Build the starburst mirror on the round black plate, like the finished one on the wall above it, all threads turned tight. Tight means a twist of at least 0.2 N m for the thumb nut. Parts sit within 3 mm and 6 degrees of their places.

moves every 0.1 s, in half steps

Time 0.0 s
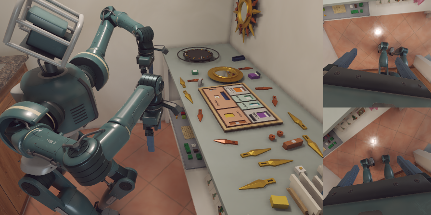C533 R489637409500600500482500402110e456594344 L479627503500600500482500402110e434566562

hold
B501502502
B505507508
B510513515
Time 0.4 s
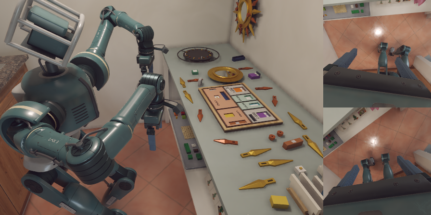C533 R491637412500600500484500401110e457594345 L480626505501600500483500401110e434566563

B515520523
B519526529
B522531534
B524534538
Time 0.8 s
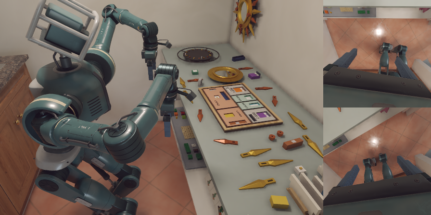C533 R504637431500600500492500400110e474594360 L484627523500600500492500400110e433566575

B525536541
B526537542
B525536541
B524534539
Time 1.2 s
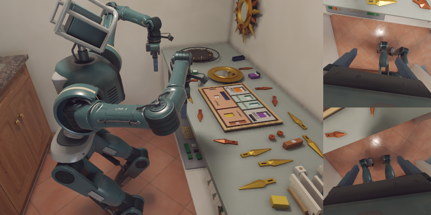C533 R518637458500600499504499400110e497594384 L488627547500600500504500400110e430566593

B521531535
B519526529
B515520523
B510514516
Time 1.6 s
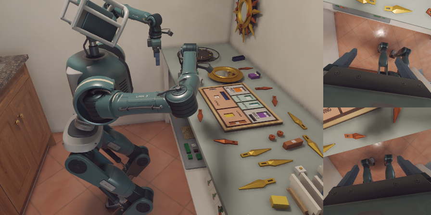C533 R526637477500600499512499401110e512594403 L488627563500600500512500401110e427566605

B505507509
hold
hold
hold
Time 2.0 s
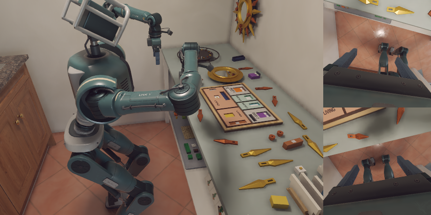C533 R526637479500600500513500401110e514594407 L488627565500600500513500401110e426566607

hold
hold
hold
L500498502
L500498504500498498500
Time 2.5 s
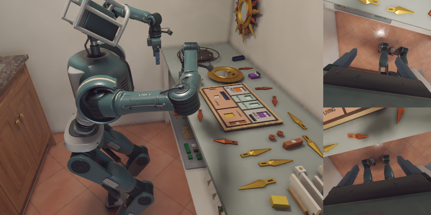C533 R526637479500600500513500401110e514594406 L488626565501600500513500401110e426566607

L500496508498496498500
L500494510498494496500e484506504
L500492514498494496500e480506504
L500492516496492494500e478508504
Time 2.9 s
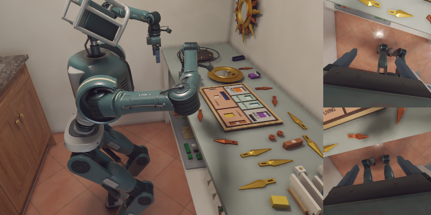C533 R526637479500600500513500401110e514594406 L488625567503600498517498402110e423567608

L500492518496492494500e476514506
L500490520496490492500e474516506
L500490522494490492500e472520508
L500488524494490492500e470522510
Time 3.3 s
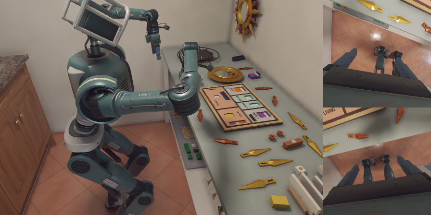C533 R526637479500600500513500401110e514594406 L488623572509599494524492403110e418571610

L498490524492490492500e472526510
L498490522492488492500e470528510
L498492522490488490500e472534510
L500492522490490490500e476536510
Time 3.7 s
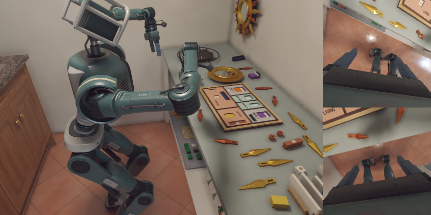C533 R526637479500600500513500401110e514594406 L488621576516598488531484406110e412577612

L502494520488490490500e478540512
L502494518488492490500
L504496516488494490500
L506496512488494490500e490546512
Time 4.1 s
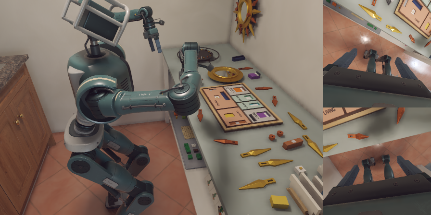C533 R526637479500600500513500401110e514594406 L489620580524595481534473410110e407586615

L508496508486496490500e498552514
L512498506486498490500e504552514
L514498502488500492500e510550514
L516496496488502492500e516544512
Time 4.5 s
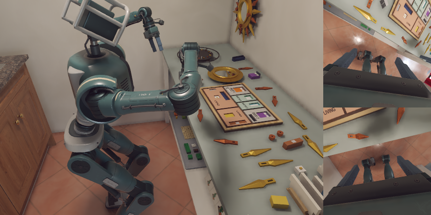C533 R526637479500600500513500401110e514594406 L491619581531591472533462413110e408596618

L520496492490504492500e522542512
L522494490492506492500e526536512
L524492486492506492500e532534512
L524488482494508492500e536524510
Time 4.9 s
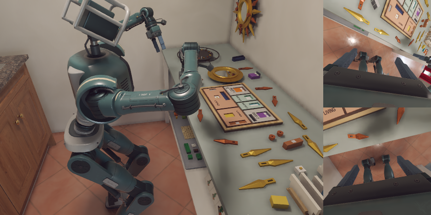C533 R526637479500600500513500401110e514594406 L496618578535587465527455415110e413604620

L526488478496510494500e540520508
L526486478500510494500e544512506
L526484476502510494500e544508504
Re498498500 L526480474504510494500e544498502
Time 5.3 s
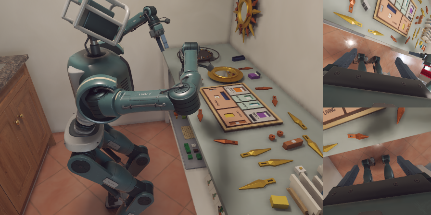C533 R526637479500600499513499401110e514593406 L501614573536585462518454413110e422607621

L526478474506510494500e544490500
Re498498500 L524474474508512494500e544482500
L522472476510510494500e538474496
L518474480512508494500e538472494
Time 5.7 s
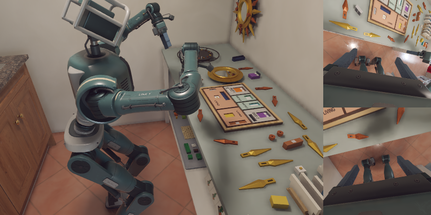C533 R526637479500600499513499401110e514593406 L506609568536586465510459409110e431604621

L518472482514506496500e534466494
L516472484516504496500e530462492
L514470488516504494500e522458490
L510472490516502494500e516460490
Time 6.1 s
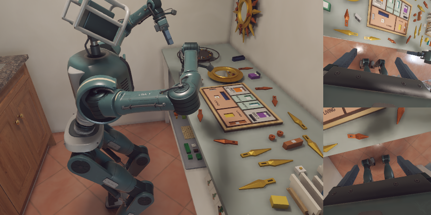C533 R526637479500600499513499401110e514593406 L509604565538589474506469405110e437596619

L510472494518500496500e510456490
L508472496518500496500e510456488
L506472498516498496500e506460488
L504472502516496496500e500460488
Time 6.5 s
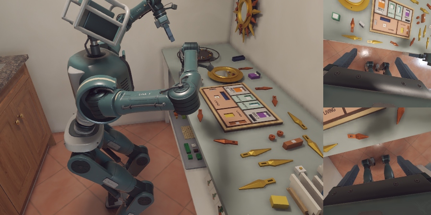C533 R526637479500600499513499401110e514593406 L510598564541590485506481402110e440587617

L502472504516496496500e496458486
L502474504516496496500e494464488
L500476506514496496500e494470488
L500478508512494496500e492472490
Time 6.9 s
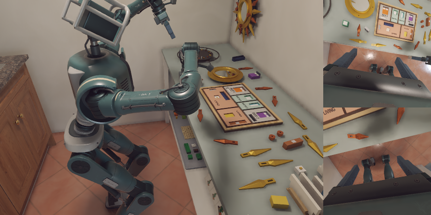C533 R526637479500600499513499401110e514593406 L510592566544590496509491401110e439580614

L500478508510494496500e490474490
L498482506510496496500e490476490
L498484506508496496500e490482492
L498486506508496498500e492484494
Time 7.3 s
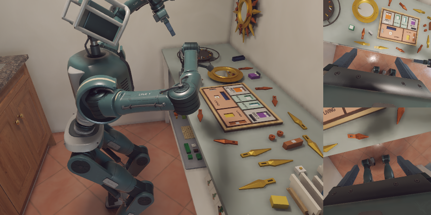C533 R526637479500600499513500401110e514593406 L510589567547588504512497401110e437575612

L498490504506496498500e494486494
L498492502e496492496
L500496502e498496498
L500498502502500500500
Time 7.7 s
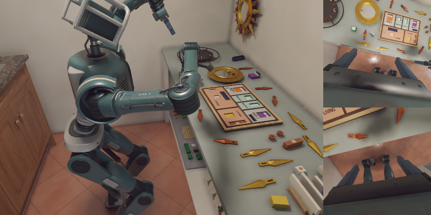C533 R526637479500600499513500401110e514593406 L510587568547588506514500401110e436573611

hold
hold
hold
R502492488500500498500
R502480474500500494500
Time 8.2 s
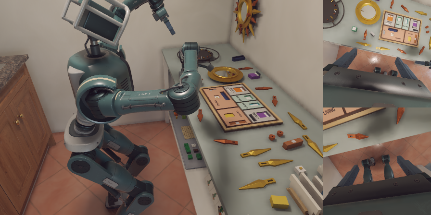C533 R526637478500600499513499401110e514593406 L510587568547588507514500401110e436572611

R504464452502500490500
R505450436502500486500
R507442422502500484500
R507438420504500482500
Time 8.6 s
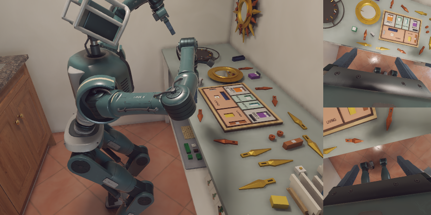C533 R527627466510600501513500401110e508590394 L510587568547588507513500401110e436572611

R507438418504500482500
R507438418502500482500
R507436418502500482500
R507436418502500482500e441488443
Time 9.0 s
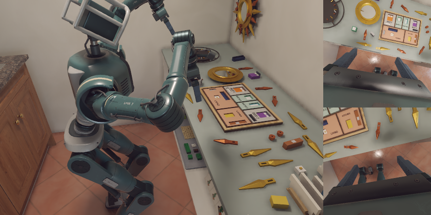C533 R529614449523597503513500401110e498589380 L510587568547588507513500401110e436572611

R507436418502500482500e437484447
R507436418502500482500e442494451
R507438418502500482500e448502458
R507438418502500482500
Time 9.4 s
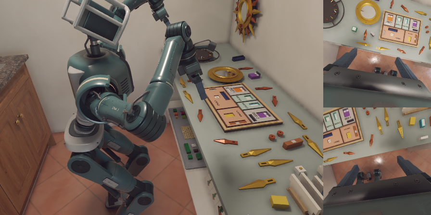C533 R530600431536593505514500401110e485588369 L510587568548588507514500401110e436572611

R507438420502500482500
R507442426502500484500
R505456444502500488500
R504472464500500492500
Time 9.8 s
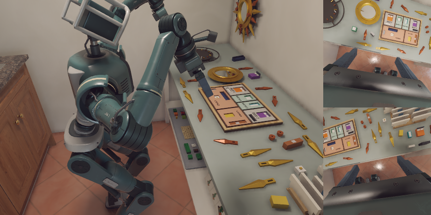C533 R531589416546589507514501401110e478590364 L510587568547588507514500401110e436573611

R502486484
hold
hold
hold
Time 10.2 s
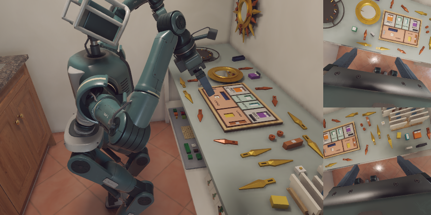C533 R531587414547588507514500401110e477590363 L510587568547588507514500401110e436572611

R506512506500502502460 L498514496498500504500
R512526514502504506460 L494532492498500508500e512518508
R522548524502508510460 L490564486498500514500
R530566534502510514460 L486590480496500520500
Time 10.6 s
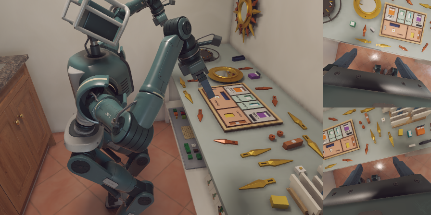C533 R534594418543590506510502401082e479591364 L508597565541591506513500401110e438575612

R534576540502510516460 L480608476496500524500
R536580540502510516466 L478616474496500526500e516520506
R536580540502512516500 L478620472496500528500e520516504
R536580540502512516500 L478620472496500528500e526516502
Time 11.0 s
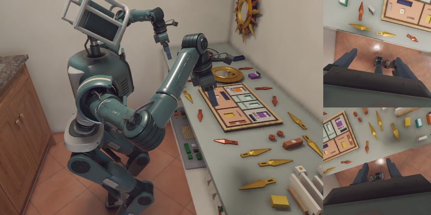C533 R542611426532595504501504400046e486593368 L504621560523597503514500401110e441580613

R536580542502512516500e536506526 L478622472496500528500e532518502
R534580542502512516500 L476622474494500526500e536520498
R534578540502512516500 L470628478496500524500e532524502
R536578540500512516500 L464632488496500520500e526536504
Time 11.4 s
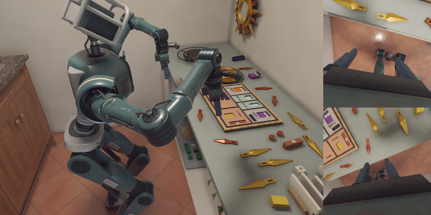C533 R549628434521598503492505400044e494595374 L498648555504600501514500401110e448584613

R536578542500512514500 L458630498498500512500e512558514
R536578542500512514500 L454624510498500506500e494572520
R536578540500512514500 L452618516e482578520
R536578540498512516500 L454614518e472576520
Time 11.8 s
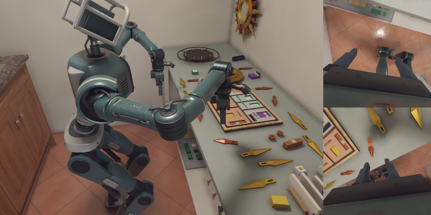C533 R557644443510599501483503402044e503599384 L489673557500600500514500401110e449597617

R534574540498512516500 L454612518500500500500e470572516
R530570538500510514500 L454610520e470564512
R524552528500508508500e516518530 L454610520e472558506
R516534516498506506500e516514528 L454610520e478548504
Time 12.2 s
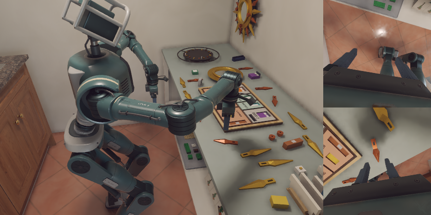C533 R563657449501600500476500403044e511604394 L480697561500600499514499401110e443611619

R508514508 L452612520e482546500
R502506504 L452612520e490542498
L452610518502500500500e496548494
R500498500 L454610518
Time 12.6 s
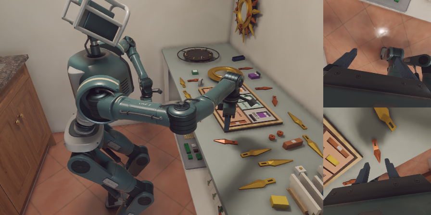C533 R564658450500600499475499403044e512605397 L470720565500600500514500401110e441621619

L454612518
L454612518e502554488
L452610518
L452610520
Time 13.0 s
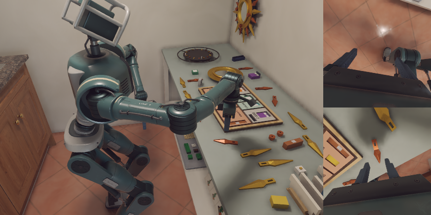C533 R564658450500600499475499403044e512605397 L461744569500600500514500401110e442632616

L454608518
L454610518500502500500
L454610518e490570468
L454610518
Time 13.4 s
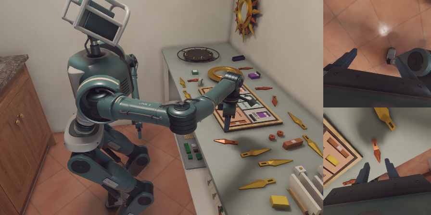C533 R564658450500600499475499403044e512605397 L451768573499600500514500401110e442646610

L452608518
L456608518e474576452
L456610520e453580442
L454608520e447582430
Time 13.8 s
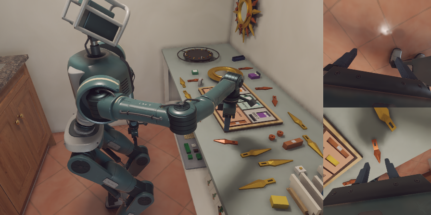C533 R564658450500600499475499403044e512605397 L442791576500600499514499401110e436662600

L456598520e457574422
L460586518e475568414
L470566516e493554420
L482544512e507540432
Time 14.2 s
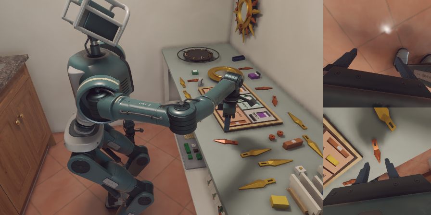C533 R564658450500600499475499403044e512605397 L434808579500600499514499401110e431677583

L494524510e510524456
hold
hold
hold
R500510498
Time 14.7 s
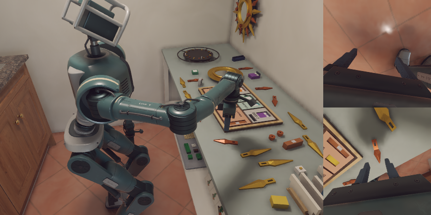C533 R564658450500600499475499403044e512605397 L434810580500600500514500401110e432680577

R502526498502498500500
R502550498
R502568498
R502576498
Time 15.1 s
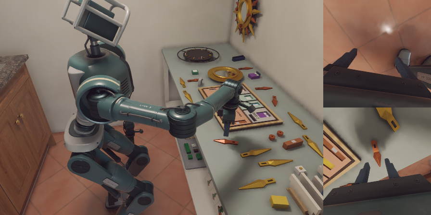C533 R564667450500600500476500403044e512609396 L434810580500600500514500401110e432680577

R500574500
R500558500
R500536500
R500516500
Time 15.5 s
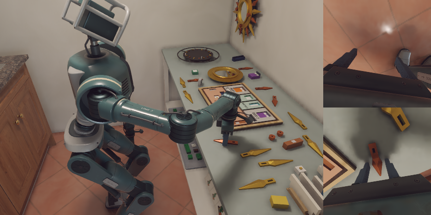C533 R564680450500600500476500403044e512614397 L434810580500600500514500401110e432680577

hold
hold
R500498500500500500475
hold
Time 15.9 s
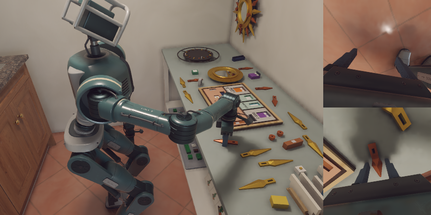C533 R564680450500600500476500403040e512615397 L434810580500600500514500401110e432680577

hold
hold
hold
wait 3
R500490500
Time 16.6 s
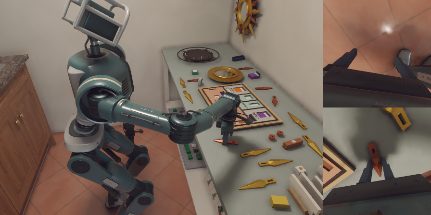C533 R564680450500600500476500403028e512615397 L434810580500600500514500401110e432680577

R500474500
R500448500
R500430500
R502420502500502500500
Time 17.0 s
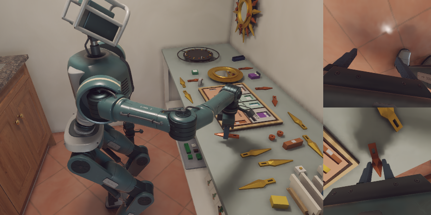C533 R564669450500600500476500403028e512611396 L434810580500600500514500401110e432680577

R502424508500506502500
R510440528500520500500
R518462550500536500500
R529484576500554500500
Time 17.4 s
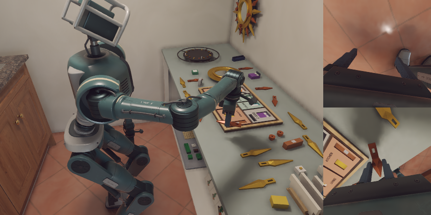C533 R567658457500600500458500409028e514605401 L434810580500600500514500401110e432680577

R535496592500566500500
R535500598500570500500
R533500590500564500500
R525500566502548498500
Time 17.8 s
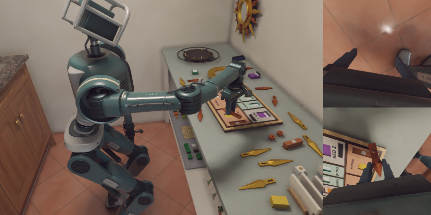C533 R574657476499600500421499438028e519605423 L434810580500600500514500401110e432680577

R516502542502530498500
R508502518500516498500
hold
hold
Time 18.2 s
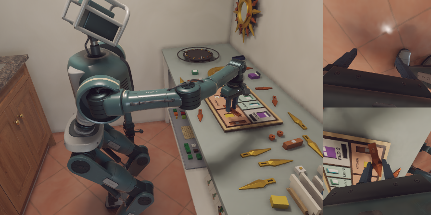C533 R575658480500600500415500447028e520605430 L434810580500600500514500401110e432680577

hold
hold
hold
B502502504
B506506511
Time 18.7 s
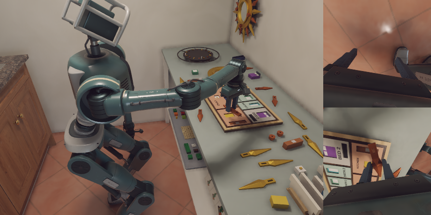C533 R576658481500600500416500446028e520605430 L434810581500600500515500401110e432680578

R500500502 B510511520
B514515529
B518520536
B522524543
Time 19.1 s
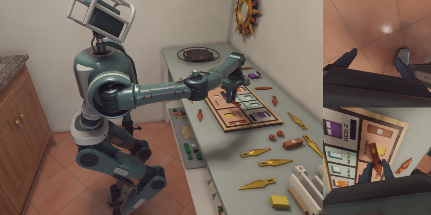C533 R581658503500600500421500439028e528605444 L430810589500600500523500403110e429680585

B525528550
B527531557
B529535562
B531537566
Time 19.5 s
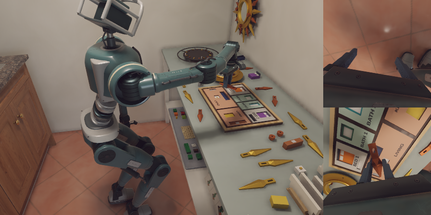C533 R585658544500600500432500426028e542605477 L422810604500600500539500408110e422680599

B533539569
B534540572
B535542573
B535542574
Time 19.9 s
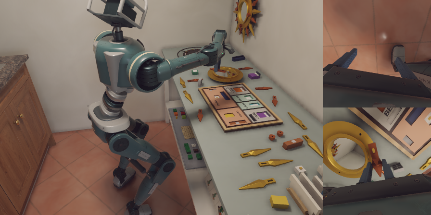C533 R580658597500600500449500414028e552605521 L408810621500600500558500418110e409680616

B535542574
B534540573
B533539570
B532537566
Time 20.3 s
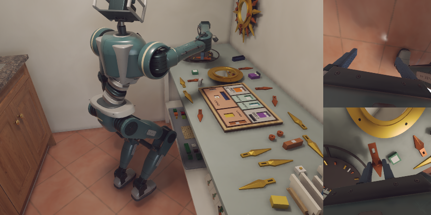C533 R564658646500600500469500405028e553605567 L391810634500600500574500432110e393680629

B530535562
B528532557
B525529551
B522525545
